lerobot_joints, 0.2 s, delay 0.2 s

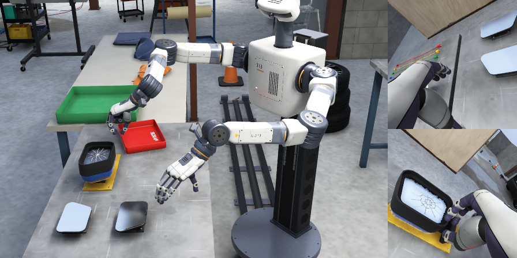R joints 98 31 -102 80 -128 83 -88, 709 -229 184, 12 -10 -99, 78 -61 15, 15, tips 15 32 125, 24 62 126, 6 62 125, -10 40 66, -21 39 60. L joints 82 34 -72 59 67 -57 15, 780 250 182, 11 -2 -99, -98 19 -11, 96, tips 15 16 121, 21 -110 122, 4 -110 123, -13 -111 119, -28 -108 100. Torso joints 672. Base. Camera 1427 1173 975, -55 -70 -45, -78 62 -2
{"right_j1.pos": 98.3, "right_j2.pos": 31.0, "right_j3.pos": -101.8, "right_j4.pos": 80.5, "right_j5.pos": -127.9, "right_j6.pos": 83.1, "right_j7.pos": -88.4, "right_grip.pos": 15, "right_thumb_x.pos": 15.1, "right_thumb_y.pos": 32.0, "right_thumb_z.pos": 124.5, "right_index_x.pos": 24.1, "right_index_y.pos": 61.5, "right_index_z.pos": 125.6, "right_middle_x.pos": 6.3, "right_middle_y.pos": 61.9, "right_middle_z.pos": 125.2, "right_ring_x.pos": -9.9, "right_ring_y.pos": 40.1, "right_ring_z.pos": 66.2, "right_little_x.pos": -21.3, "right_little_y.pos": 39.2, "right_little_z.pos": 59.9, "left_j1.pos": 82.4, "left_j2.pos": 33.5, "left_j3.pos": -71.5, "left_j4.pos": 59.3, "left_j5.pos": 66.5, "left_j6.pos": -56.9, "left_j7.pos": 15.2, "left_grip.pos": 100, "left_thumb_x.pos": 14.8, "left_thumb_y.pos": 16.1, "left_thumb_z.pos": 120.5, "left_index_x.pos": 21.0, "left_index_y.pos": -109.6, "left_index_z.pos": 121.8, "left_middle_x.pos": 4.0, "left_middle_y.pos": -110.4, "left_middle_z.pos": 123.0, "left_ring_x.pos": -12.5, "left_ring_y.pos": -111.1, "left_ring_z.pos": 119.4, "left_little_x.pos": -28.1, "left_little_y.pos": -107.6, "left_little_z.pos": 100.1, "t1.pos": 672.0, "forward.pos": 0.0, "left.pos": 0.0, "turn_left.pos": 0.0}

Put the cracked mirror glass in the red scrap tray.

{"right_j1.pos": 94.6, "right_j2.pos": 19.9, "right_j3.pos": -101.7, "right_j4.pos": 62.6, "right_j5.pos": -127.7, "right_j6.pos": 78.2, "right_j7.pos": -92.1, "right_grip.pos": 15, "right_thumb_x.pos": 15.2, "right_thumb_y.pos": 32.5, "right_thumb_z.pos": 124.4, "right_index_x.pos": 24.2, "right_index_y.pos": 61.7, "right_index_z.pos": 125.7, "right_middle_x.pos": 5.6, "right_middle_y.pos": 61.7, "right_middle_z.pos": 125.4, "right_ring_x.pos": -9.7, "right_ring_y.pos": 40.1, "right_ring_z.pos": 66.8, "right_little_x.pos": -20.7, "right_little_y.pos": 38.7, "right_little_z.pos": 59.9, "left_j1.pos": 82.4, "left_j2.pos": 33.5, "left_j3.pos": -71.5, "left_j4.pos": 59.3, "left_j5.pos": 66.5, "left_j6.pos": -56.9, "left_j7.pos": 15.2, "left_grip.pos": 100, "left_thumb_x.pos": 14.8, "left_thumb_y.pos": 16.9, "left_thumb_z.pos": 119.9, "left_index_x.pos": 20.9, "left_index_y.pos": -109.3, "left_index_z.pos": 121.8, "left_middle_x.pos": 4.0, "left_middle_y.pos": -110.4, "left_middle_z.pos": 123.0, "left_ring_x.pos": -12.6, "left_ring_y.pos": -110.9, "left_ring_z.pos": 119.5, "left_little_x.pos": -28.4, "left_little_y.pos": -108.9, "left_little_z.pos": 99.7, "t1.pos": 671.9, "forward.pos": 0.0, "left.pos": 0.0, "turn_left.pos": 0.0}
